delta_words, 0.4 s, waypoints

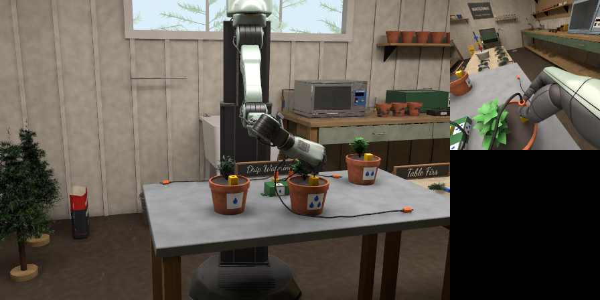R 313 367 1399, 28 76 59, 91 -2 -40, 3, tips 19 41 149, 22 71 150, 8 54 75, -14 52 67. Base. Camera 543, 0 21 98, 100 0 0

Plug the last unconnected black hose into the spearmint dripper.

R down 10 away 1 close 3t502522493i504480492m500500499r500500500 B500500500
